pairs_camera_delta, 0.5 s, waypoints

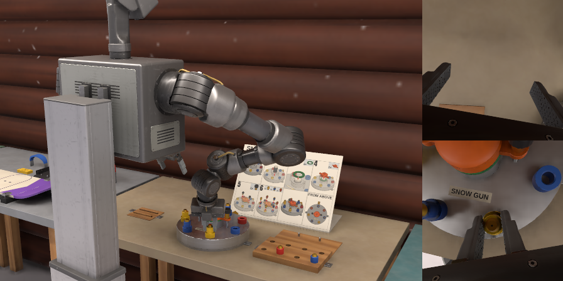R -4 302 1768, 6 79 61, 99 3 -14, 23. L -159 118 2137, 29 77 57, 79 14 -60, 110. Base. Camera 788, -1 -97 -23

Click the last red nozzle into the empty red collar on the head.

R: position x=+0 y=-4 z=-2 rotation rx=+0.0 ry=+0.0 rz=-0.1 grip=+17 | L: position x=+0 y=+0 z=+0 | base forward=+0 left=+0 turn_left=+0.0
